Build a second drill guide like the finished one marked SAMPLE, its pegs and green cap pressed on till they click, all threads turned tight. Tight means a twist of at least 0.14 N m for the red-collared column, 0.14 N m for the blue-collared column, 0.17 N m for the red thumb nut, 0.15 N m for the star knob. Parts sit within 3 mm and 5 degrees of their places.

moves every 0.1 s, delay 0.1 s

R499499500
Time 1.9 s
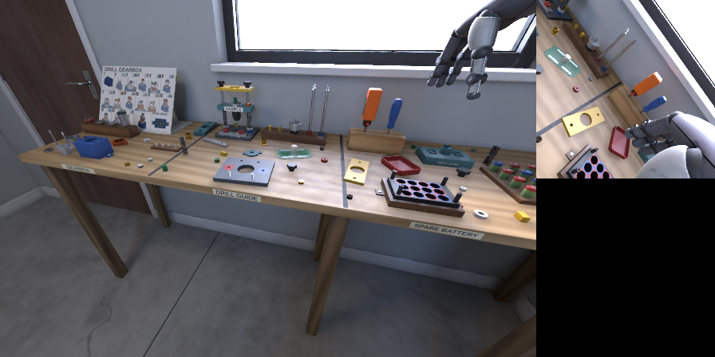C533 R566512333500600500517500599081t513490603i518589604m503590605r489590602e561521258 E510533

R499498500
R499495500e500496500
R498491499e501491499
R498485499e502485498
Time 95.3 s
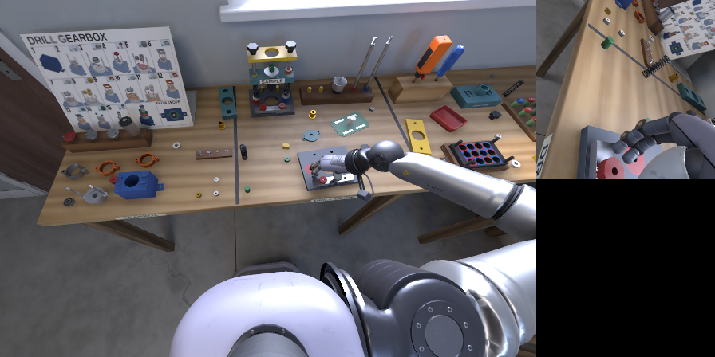C563 R540641323500600500412500547036t512515604i521563605m505564605r492533553e605571261 E494563

R497490500501499500500t500499500i500502500m500501500
R494480500
R484475501500497500500
R471476502500494500500
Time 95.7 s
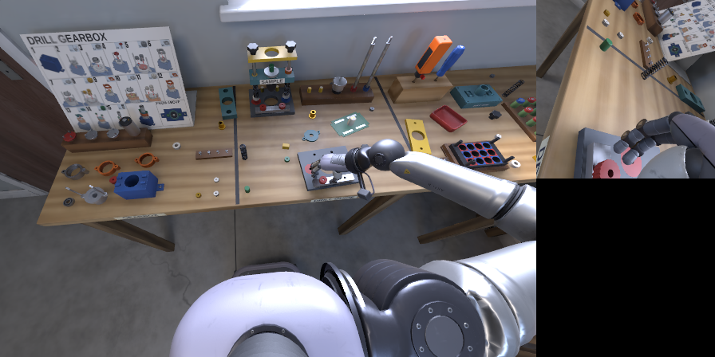C563 R540639323500600500411500546036t512515605i520564605m505564605r492534555e605571260 E494563

R454480504500490500500
R441484506500487500500e481485551
R432488506500485500500e473484560
R428491506500483500500
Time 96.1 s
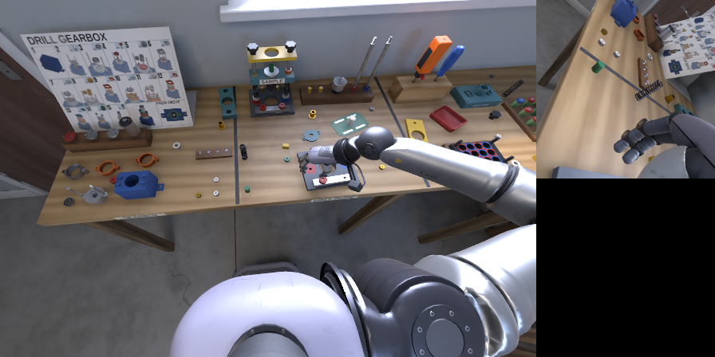C563 R528632325500600500408500538037t512514605i520565605m505564605r492534555e602567269 E494563

R427493506500481500500
R427494506500480500500
R427495506500479500500
R427495506500478501500
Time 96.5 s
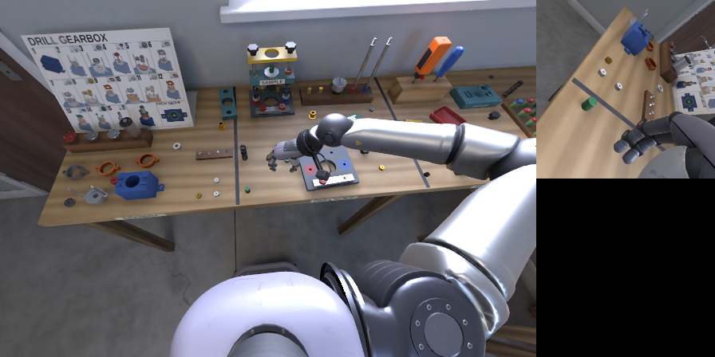C563 R506631327501600500402501519037t512514605i520565605m505564605r492534555e590563289 E494563

R427495505500478501500
R428495505500479501500
R427495505500480501500
R427495505500480500500
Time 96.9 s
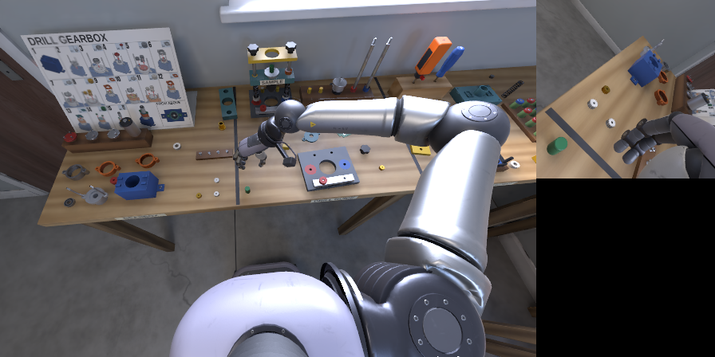C563 R483629329501600500400501496037t512514605i520565605m505564605r492534555e571563305 E494563

R426495506500481500500
R426494506500483500500
R429495505500486501500
R437495503501489501500
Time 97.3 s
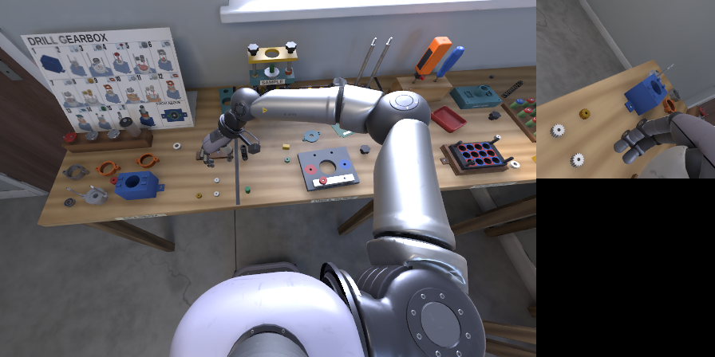C563 R461628331501600500403501475037t512514605i520565605m505564605r492534555e549567313 E494563

R456496502501493501500
R476498500
hold
hold
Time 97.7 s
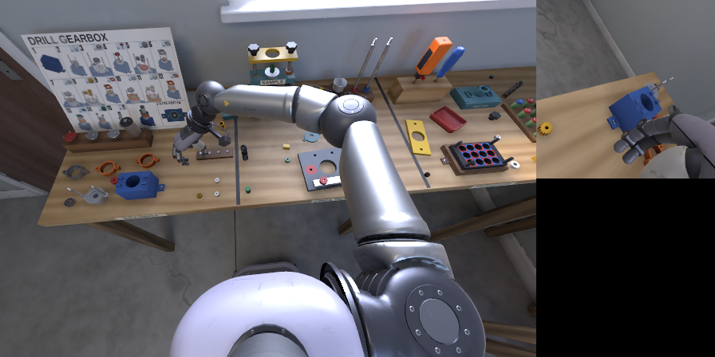C563 R445627332501600500406500465037t512514605i520565605m505564605r492534555e532570314 E494563

hold
hold
B500503500
B500511500
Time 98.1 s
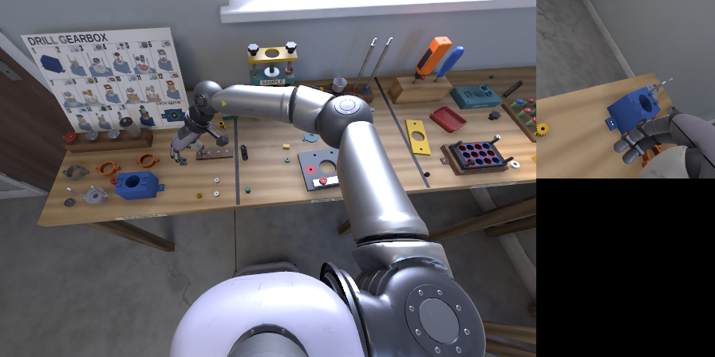C563 R444627332500600500406500465037t512514605i520565605m505564605r492534555e531570314 E494563

B500523500
B500536500
R495500499 B500547500
B500555501
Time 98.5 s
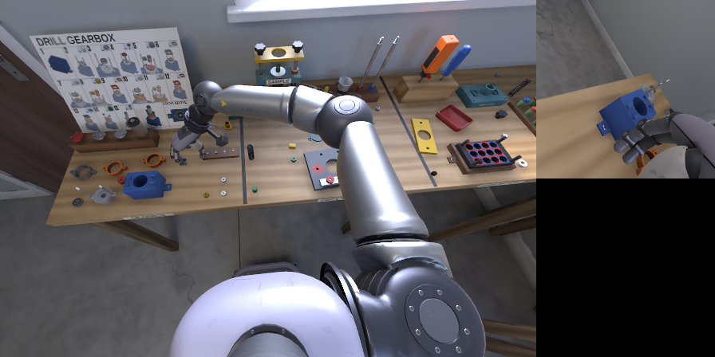C563 R443627332500600500406500465037t512514605i520565605m505564605r492534555e529570313 E494563

B500561501
B500564500
B500565500
B500564500
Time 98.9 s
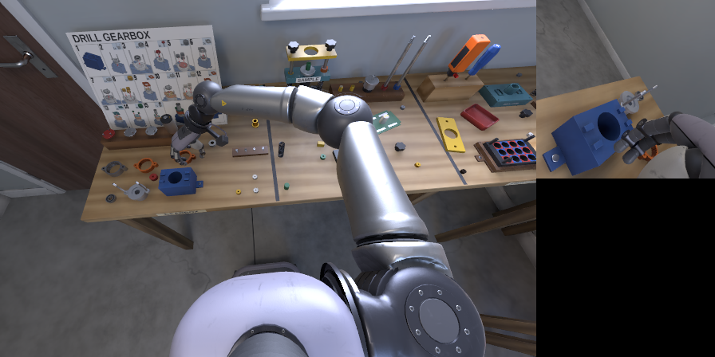C563 R444627332500600500406500465037t512514605i520565605m505564605r492534555e531570314 E494563

B500560501
B500553501
B500544500
B500533500
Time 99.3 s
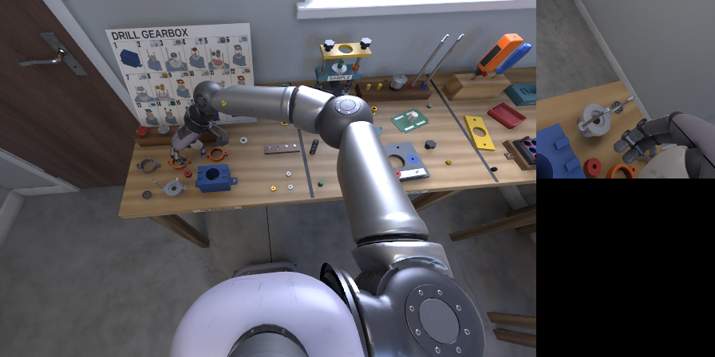C563 R444627333500600500406500465037t512514605i520565605m505564605r492534555e532570314 E494563

B500521500
B500509500
hold
hold
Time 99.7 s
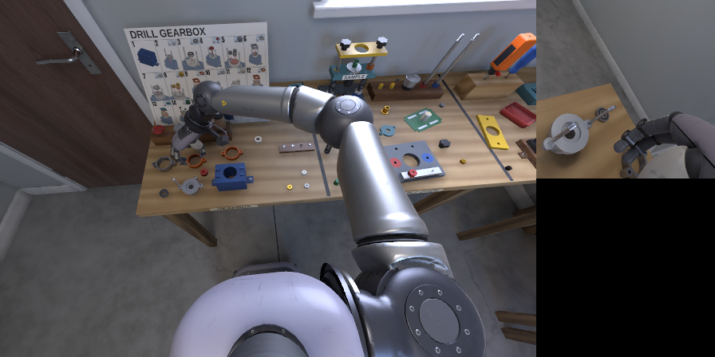C563 R445627333501600500406501465037t512514605i520565605m505564605r492534555e532570314 E494563

hold
hold
hold
hold
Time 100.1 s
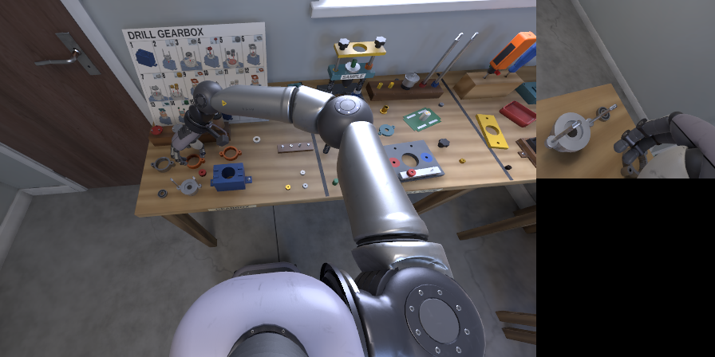C563 R444627333500600500406500465037t512514605i520565605m505564605r492534555e531570314 E494563

hold
R501509499
R501518499
R501526499
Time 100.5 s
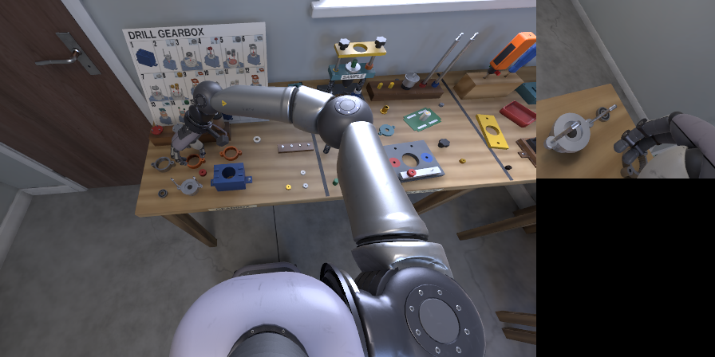C563 R444627333500600500406500465037t512514605i520565605m505564605r492534555e531570314 E494563

R501527499
R501520500
R501512500
hold
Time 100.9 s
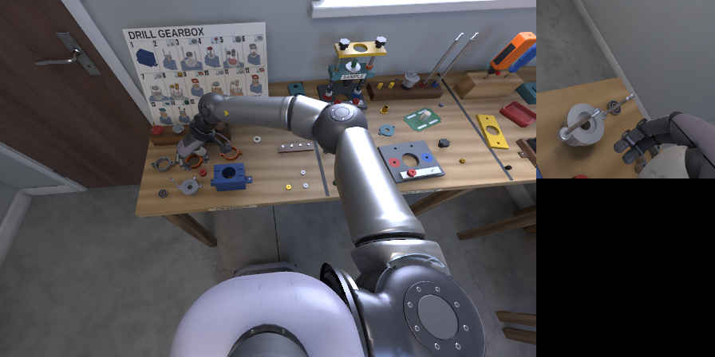C563 R444635332500600500406500465037t512514605i520565605m505564605r492534555e531574313 E494563

hold
hold
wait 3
R500499498
hold
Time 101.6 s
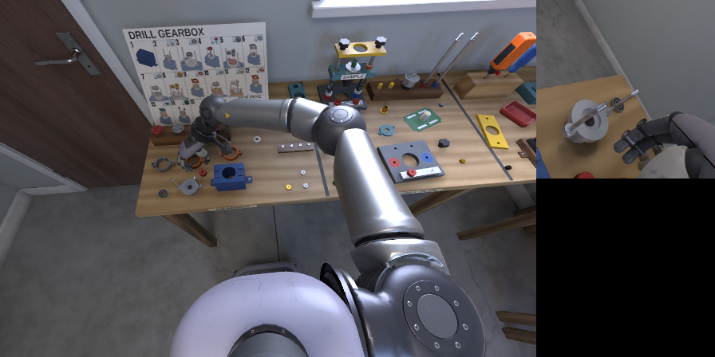C563 R445637333500600500406500465037t512514605i520565605m505564605r492534555e531575313 E494563

hold
hold
R500508501
R500517502
R500526503
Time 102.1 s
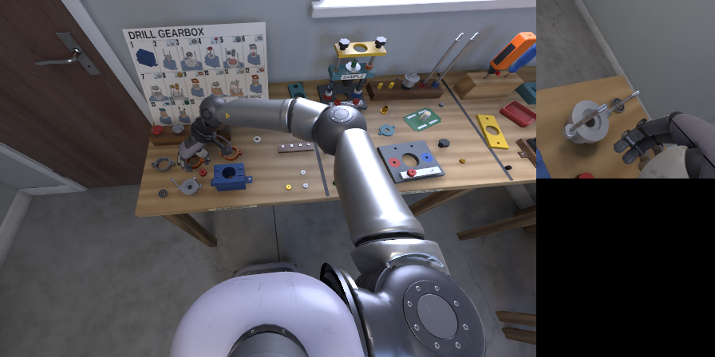C563 R445637333500600500406500465037t512514605i520565605m505564605r492534555e531575313 E494563

R499529503
R499527502
R499522500
R499514499
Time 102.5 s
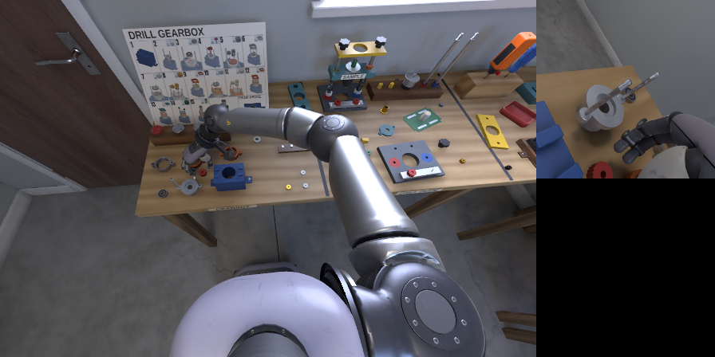C563 R445645334500600500406500465037t512514605i520565605m505564605r492534555e529580312 E494563

R500507499
hold
hold
hold
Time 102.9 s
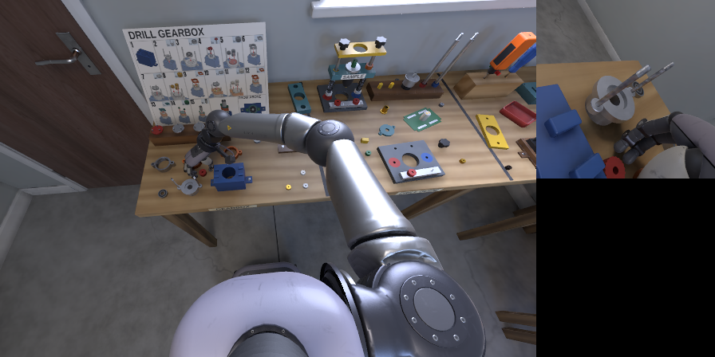C563 R445649334500600500406500465037t512514605i520565605m505564605r492534555e528583312 E494563

Rt500505500i500496500m500496500
Rt500506500i500495500m500495500
Rm500495500
Rt500505500i500495500m500495500
Rt500504500i500495500m500495500
